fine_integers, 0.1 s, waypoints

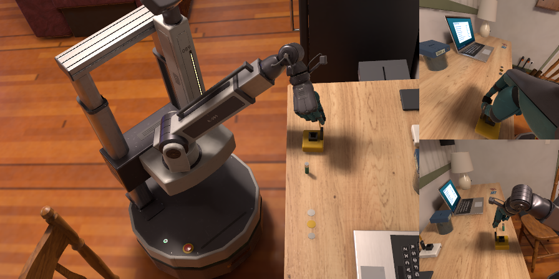R 474 337 133, 32 28 -90, 66 -75 0, 0, tips 15 36 121, 16 63 122, 7 33 74, -8 29 68, -17 31 60. Camera 1198 -440 1336, -58 29 -76, 61 77 -17
47378,33732,13266,-27368,-10222,-6134,0,1541,3590,12146,1581,6289,12234,688,3272,7383,-771,2873,6787,-1667,3052,6008

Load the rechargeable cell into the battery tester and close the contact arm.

48021,34357,13049,-27336,-10006,-6236,97,1599,4119,11978,1654,5750,12137,684,3268,7364,-817,2830,6724,-1598,3065,6070
